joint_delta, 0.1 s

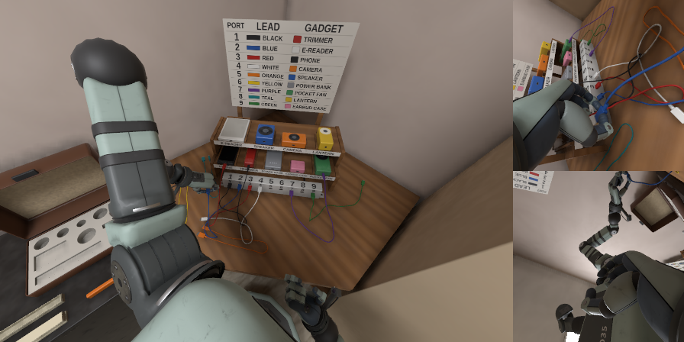R joints -6 28 130 111 23 -64 29, 230 7 1011, 13 1 99, -20 98 1, 14, tips 15 21 91, 14 58 92, 6 36 62, -9 34 55. L joints 149 36 -70 132 -58 -5 -110, 282 425 913, 15 17 -98, -79 61 -2, 4, tips 15 -27 90, 15 -48 91, 6 -37 54, -8 -36 47. Torso joints 733. Base. Head 40 49. Camera 111 51 1463, 50 42 -76, 64 -77 0

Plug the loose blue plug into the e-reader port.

R500500499500500501499501t501499500i500499500m500500500r500500499 L511422555452510438587496t501493497i501506497m500500500r500500500 B500500500 E500500
